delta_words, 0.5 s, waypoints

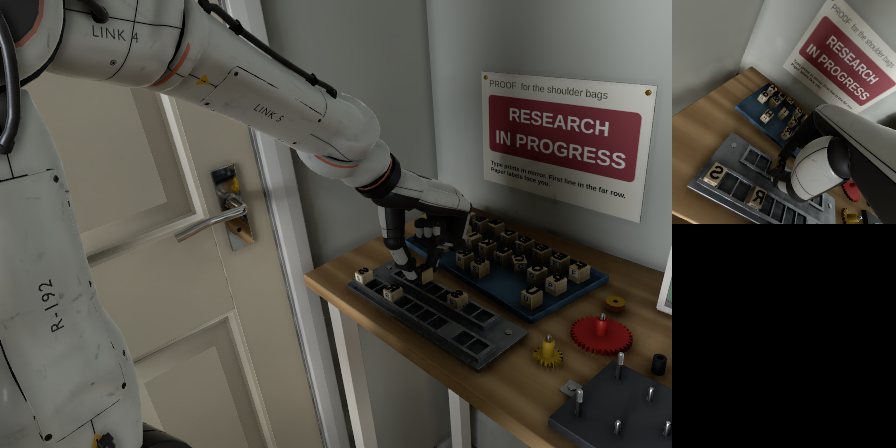R 69 443 692, 0 100 -1, 82 1 58, 5, tips 22 48 176, 22 86 178, 10 64 89, -14 60 79, -31 60 72. Camera 494, -7 45 89, 99 15 0

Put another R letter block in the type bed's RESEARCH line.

R down 16 tipaway 0 close 5t501510497i502489497m500500500r500500500l501500500
